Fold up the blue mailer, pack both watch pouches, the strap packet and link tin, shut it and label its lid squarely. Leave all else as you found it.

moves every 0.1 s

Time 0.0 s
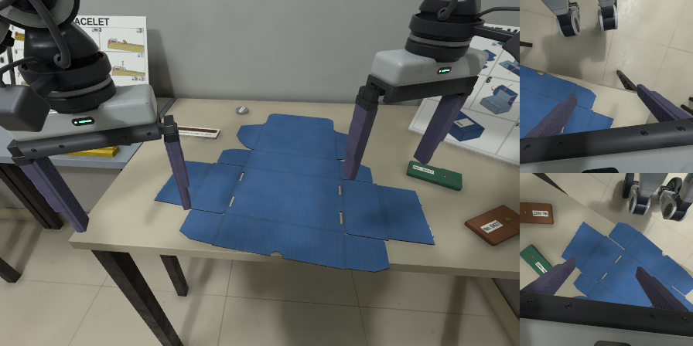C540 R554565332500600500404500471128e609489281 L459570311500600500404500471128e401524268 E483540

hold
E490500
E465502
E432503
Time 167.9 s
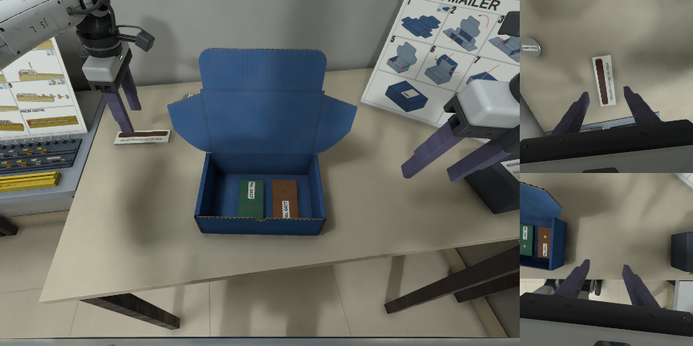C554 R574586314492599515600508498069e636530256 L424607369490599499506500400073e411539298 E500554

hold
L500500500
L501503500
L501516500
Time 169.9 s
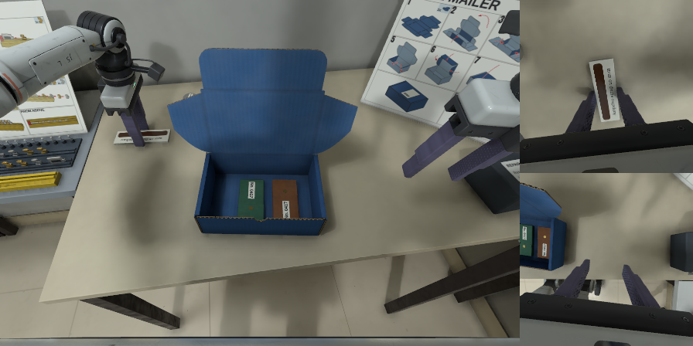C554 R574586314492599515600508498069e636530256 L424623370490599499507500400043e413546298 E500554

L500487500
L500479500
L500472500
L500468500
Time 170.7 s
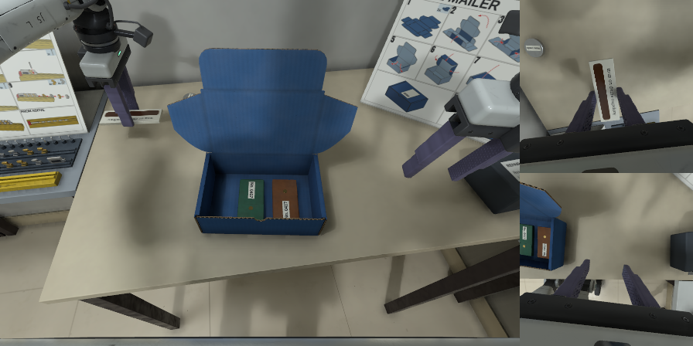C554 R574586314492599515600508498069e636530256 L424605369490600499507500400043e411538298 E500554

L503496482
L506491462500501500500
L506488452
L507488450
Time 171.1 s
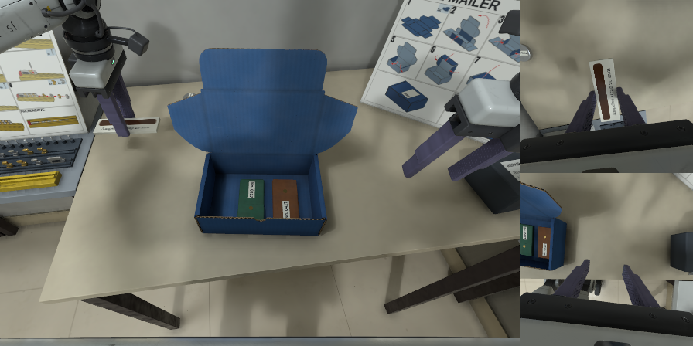C554 R574586314492599515600508498069e636530256 L427602356490599501506501400043e398537290 E500554

L507488449498501500500
L507487448
L507487447499501500500
L509487448e479492478
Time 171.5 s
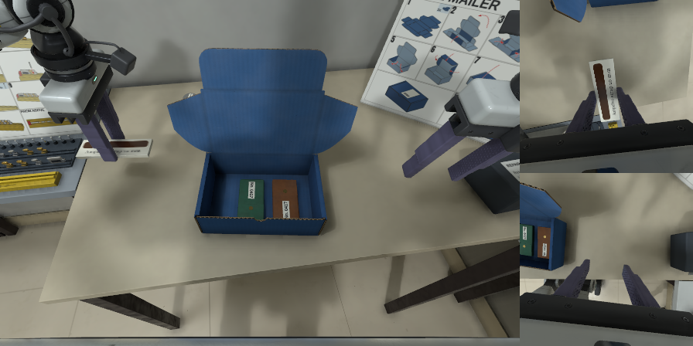C554 R574586314492599515600508498069e636530256 L430596334489599501504501400043e385536279 E500554

L517489454498501499500
L528491461498501499500
L539494475499501500500
L549497490499501500500
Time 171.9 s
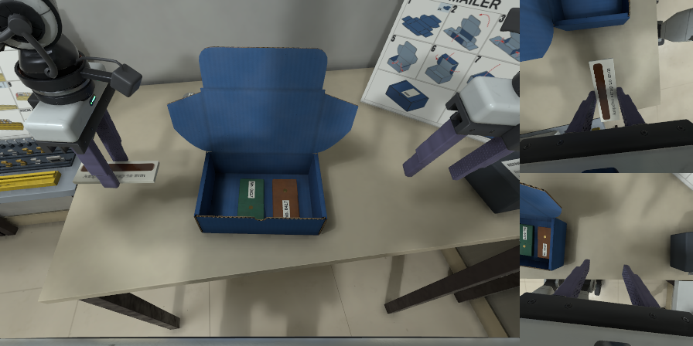C554 R574585314492599515600508498069e636530256 L441592317490599500503501400043e385533279 E500554

L554499498
L554500501500501500500e537497532
L553500501e539488528
L553500501500501499500e541489525
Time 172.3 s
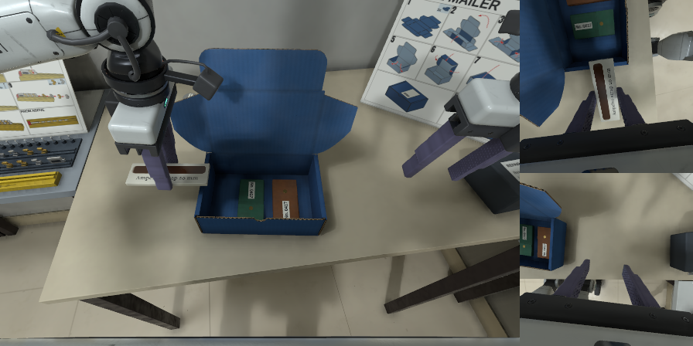C554 R574586314493599515600508498069e636530256 L465592317489599500501500400043e402532293 E500554

L553500501500501499500e543494522
L553500502
L553500502501501499500
L553500501
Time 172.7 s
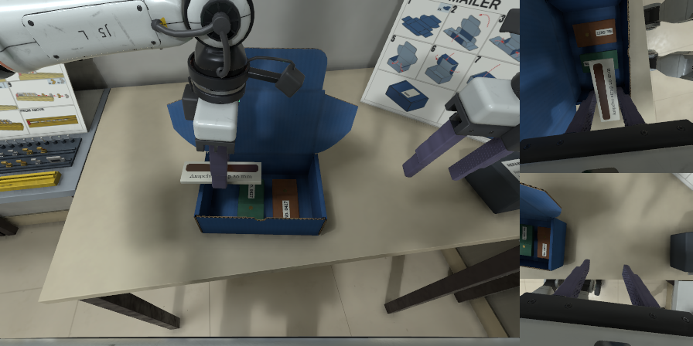C554 R574585314492599515600508498069e636530256 L488592318489599499500499400043e423529302 E500554

L550507501500501499500
L546517501
L532531501501501499500
L515543501
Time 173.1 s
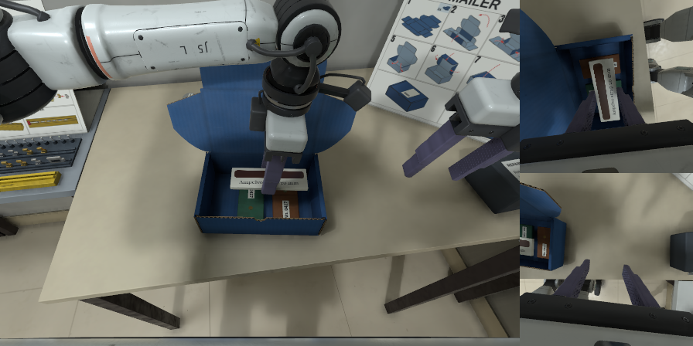C554 R574586314492599515600508498069e635530256 L507599318489599500499499400043e441533305 E500554

L504544500
L500537500
L500527500500501500500
L500519500
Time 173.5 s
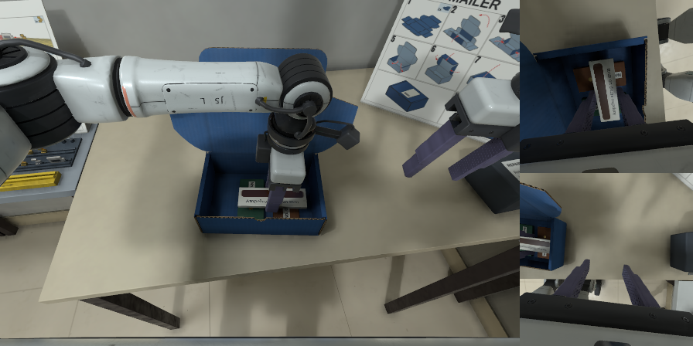C554 R574586314492599515600508498069e636530256 L509615318489599500498500400043e442541304 E500554

L500511500
L500504500
hold
hold
L499500500500500500514
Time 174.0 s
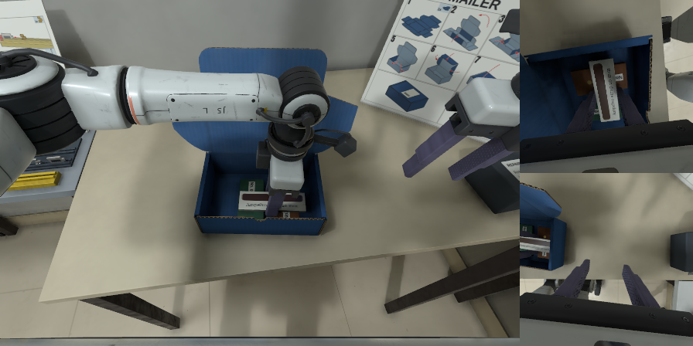C554 R574586314492599515600508498069e636530256 L509618318490599500498500400043e443543304 E500554

hold
L500500500
hold
L500498500
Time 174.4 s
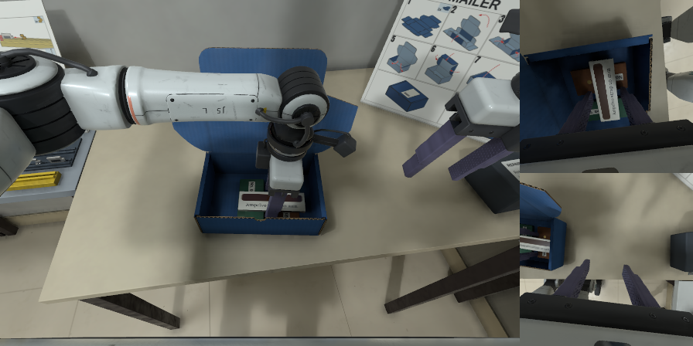C554 R574586314492599515600508498069e636530256 L509618318490599500498500400057e442543304 E500554

L500491500
L500483500
L500474500
L500468500
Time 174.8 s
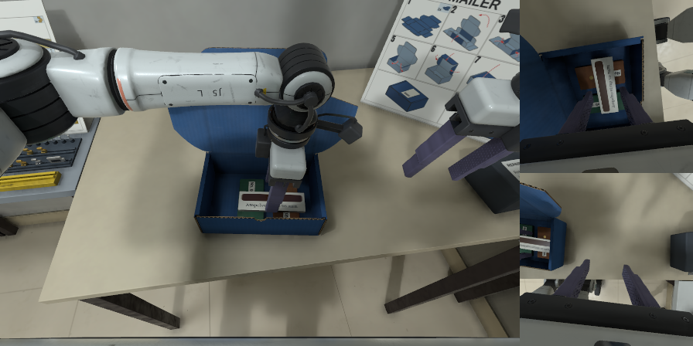C554 R574586314492599515600508498069e636530256 L509609318490599500498500400057e442539305 E500554

L500463500
L500460500
L500459500
L500465500
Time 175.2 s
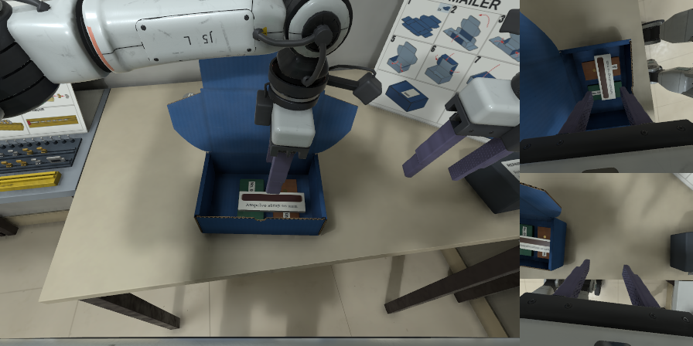C554 R574586314492599515600508498069e636530256 L509592318490599500498500400057e442530305 E500554

L500480500
hold
hold
hold
L500501499 B501500500
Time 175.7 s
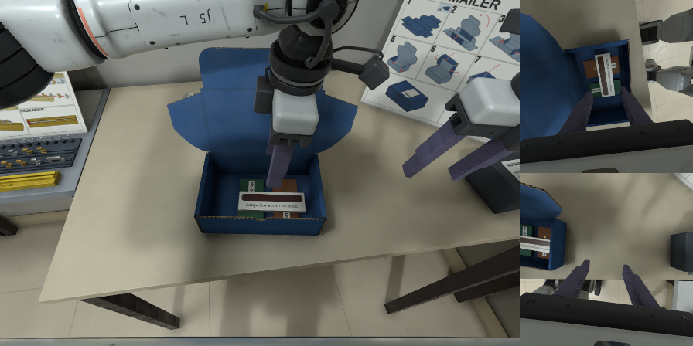C554 R574586314492599515600508498069e636530256 L509589318490599500498500400057e442528305 E500554

L500501497 B503500500
L500500495 B505500500
L500500493 B508500500
L500500491 B510500500
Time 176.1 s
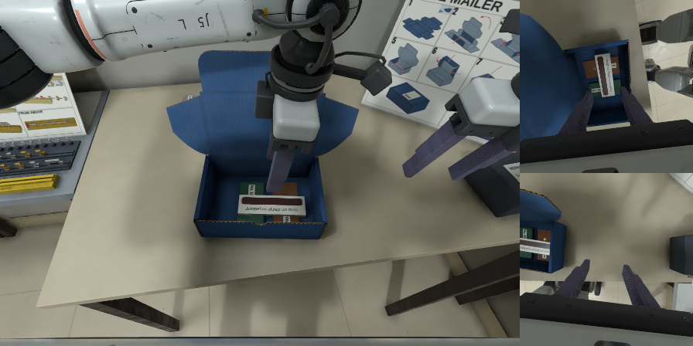C554 R574585314492599515600508498069e636530256 L509589316490599500498500400057e442528304 E500554

L500500489 B511500500
L500500487 B513500500
L500500486 B514500500
L500500486 B515500500
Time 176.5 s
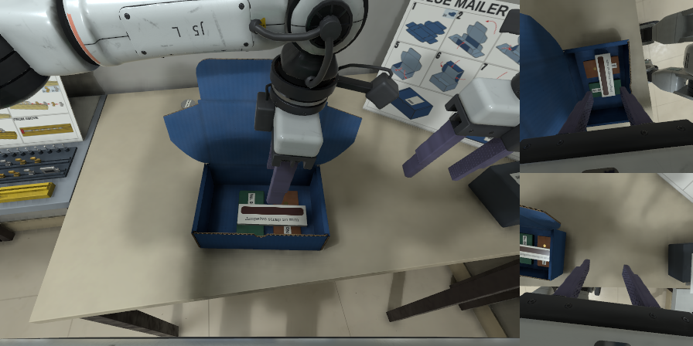C554 R574586314492599515600508498069e636530255 L509589310490599500498500400057e441528304 E500554

L500500485 B515500500
L500500485 B515500500
L500500486 B514500500
L500500486 B513500500
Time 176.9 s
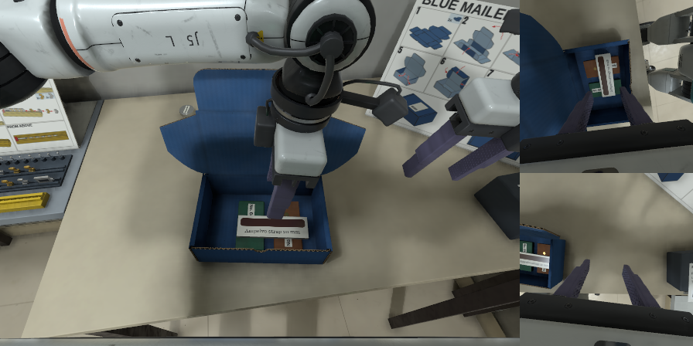C554 R574586314492599515600508498069e636530255 L509589303490599500498500400057e441528304 E500554

L500500488 B512500500
L500500490 B510500500
L500500492 B508500500
L500500493 B506500500
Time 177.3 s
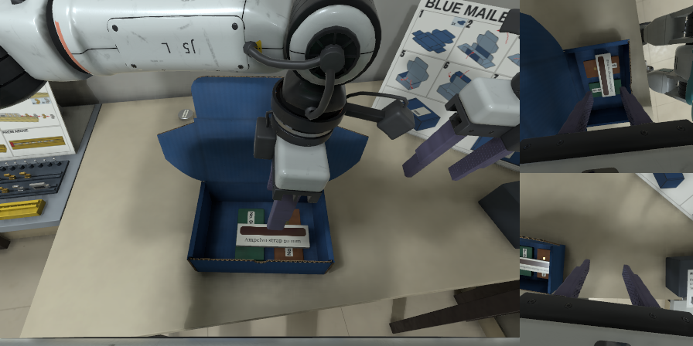C554 R574586314492599515600508498069e636530256 L509589299490599500498500400057e441528304 E500554

L500500496 B504500500
L500500498
hold
hold
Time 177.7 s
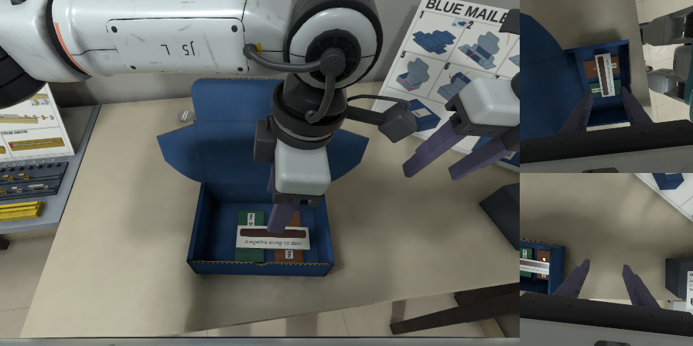C554 R574586314492599515600508498069e636530256 L509589298490599500498500400057e441528305 E500554

hold
hold
L477501500499504500504e474490498
L454502499498509499506e451488494
L445501498498510499500e441497490
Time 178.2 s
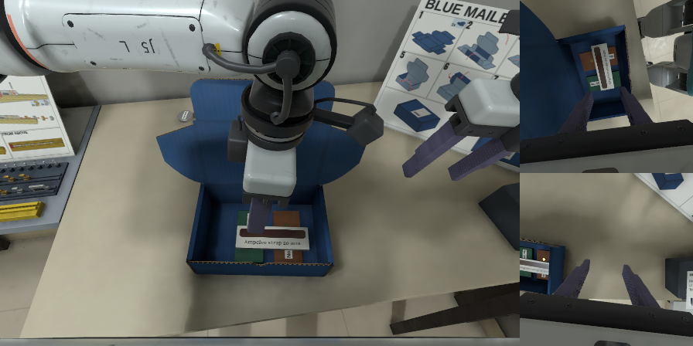C554 R574586314492599515600508498069e635530256 L499589298490600500491499400057e430525303 E500554

L446501498497510499508
L447501499497511500500
L446502499497511500500
L445502499496510500500
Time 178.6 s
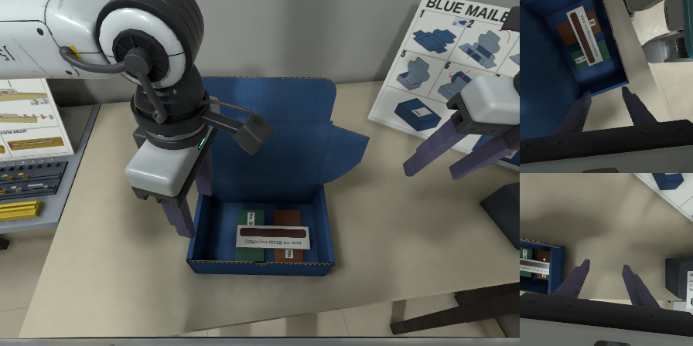C554 R574585314492599515600508498069e636530256 L475589297492600498475496403065e406527295 E500554

L446502499496510499504
L447502499495510499500
L446502499495510500500
L446502500496511500500e465501460
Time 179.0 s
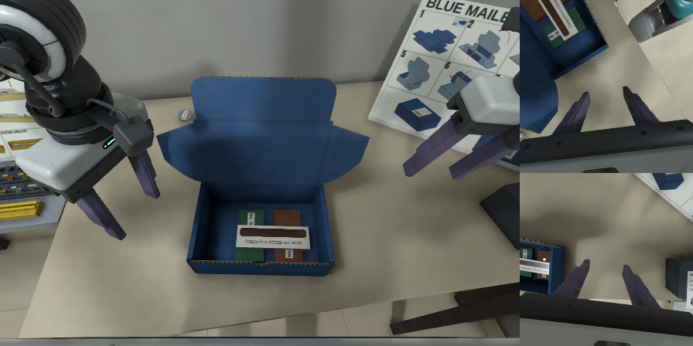C554 R574585314492599515600508498069e636530256 L451590297493599492460490409069e385531279 E500554

L449502505497511500500
L460501523500512501500
L474501541504513503500
L488500552508513504500
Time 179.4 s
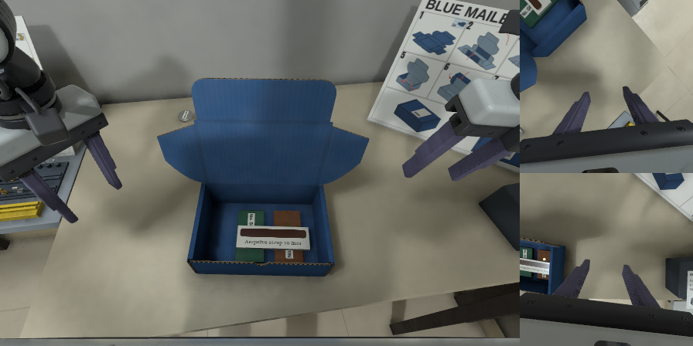C554 R574586314492599515600508498069e636530256 L433592306491599493444490418069e377532269 E500554

L498500556510512504500
L502500558511511504500
L503500559511511504500e517497521
L505501559510512503500e517498520
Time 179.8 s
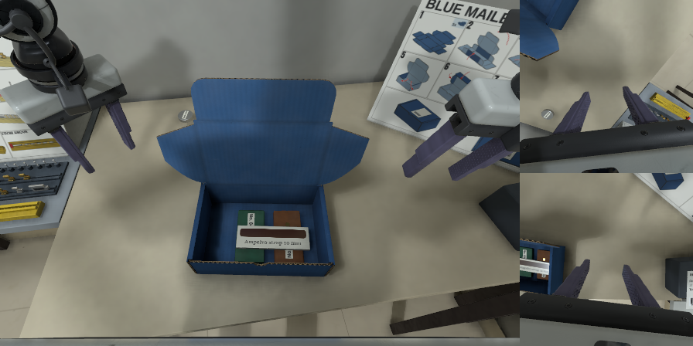C554 R574585314492599515600508498069e636530256 L432592331486599509431497428069e383531277 E500554

L507502558510512503500e518501520
L511507556508511502500e523501522
L516512554506511502500
L520514552504511502500
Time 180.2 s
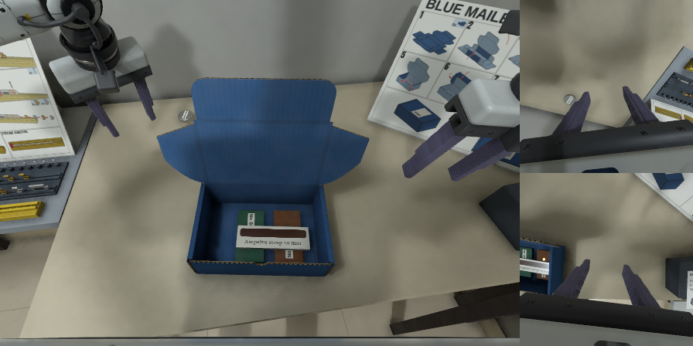C554 R574585314492599515600508498069e636530256 L436595355486597521420501440069e393532287 E500554

L521515551503511502500
L522516550503511501500
L522516550503511501500
L522515549502510502500
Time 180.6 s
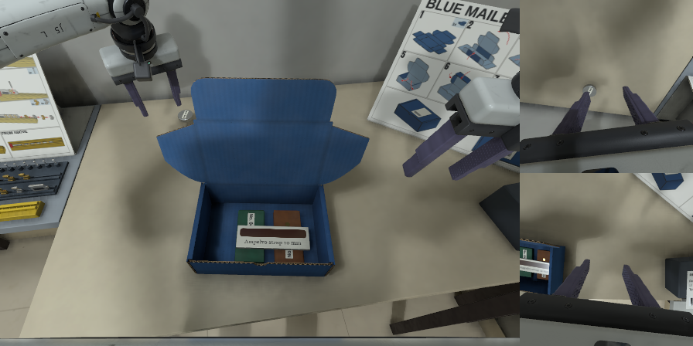C554 R574585314493599515600508498069e636530256 L444602377487596525411500454069e410535298 E500554

L521514546502510502500
L515509530503507501500
hold
hold
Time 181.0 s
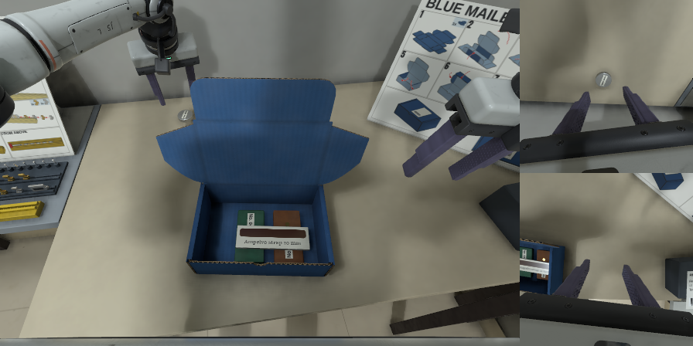C554 R574585314492599515600508498069e636530256 L449606389488595528407499463069e425538303 E500554

hold
L502500501
hold
L501507502
